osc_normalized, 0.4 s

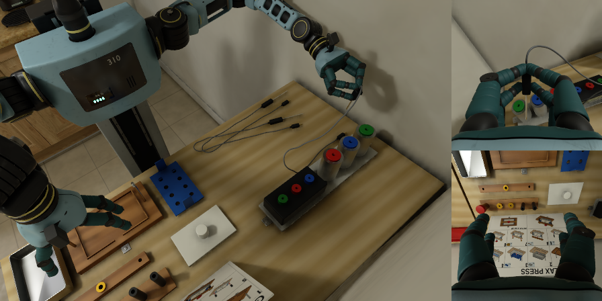R 538 -184 316, 0 0 -100, 0 100 0, 112, tips 19 -66 131, 19 66 131, -19 66 131, -19 -66 131. L 548 492 269, 97 -14 -22, -20 -95 -25, 0, tips 19 4 126, 19 -5 127, -19 -13 130, -19 12 130. Base. Camera 834 -44 776, -53 27 -81, 56 82 -9

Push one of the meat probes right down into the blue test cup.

[0.000, 0.000, 0.000, 0.000, 0.000, 0.000, -1.00, 0.000, 0.000, 0.000, 0.000, 0.000, 0.000, 0.000, 0.000, 0.000, 0.000, 0.000, 0.000, 0.175, -0.058, -0.116, -0.292, -0.184, 0.148, 1.00, 0.000, 0.000, 0.000, 0.000, 0.000, 0.000, 0.000, 0.000, 0.000, 0.000, 0.000, 0.000, 0.000, 0.000, 0.000]
